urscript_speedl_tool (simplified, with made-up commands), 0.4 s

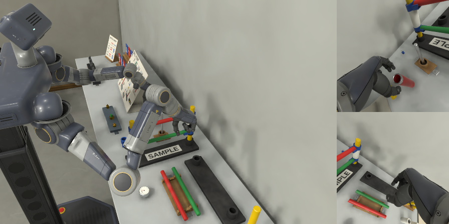R 75 668 787, -1 100 0, 93 0 37, 17, tips 15 24 124, 15 70 125, 6 44 74, -10 40 66, -22 39 59. L -78 841 1244, 0 100 0, -99 0 -12, 54, tips 15 -13 124, 24 -81 125, 6 -82 125, -10 -41 66, -21 -39 60. Base. Camera 1012, 1 59 81, 100 -2 0

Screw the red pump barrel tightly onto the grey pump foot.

right: speedl(in_tool([0.001, 0.000, 0.001, 0.00, 0.00, 0.00]), a=5)
right: rq_move(210)
right: set_thumb([0.000, 0.000, 0.000])
right: set_index([0.000, 0.000, 0.000])
right: set_middle([0.000, 0.000, 0.000])
right: set_ring([0.000, 0.000, 0.000])
right: set_little([0.000, 0.000, 0.000])
left: speedl(in_tool([0.001, -0.002, 0.074, 0.00, 0.00, 0.00]), a=5)
left: rq_move(112)
left: set_thumb([0.000, 0.000, 0.000])
left: set_index([0.000, 0.000, 0.000])
left: set_middle([0.000, 0.000, 0.000])
left: set_ring([0.000, 0.000, 0.000])
left: set_little([0.000, 0.000, 0.000])
set_base([0.000, 0.000, 0.000])
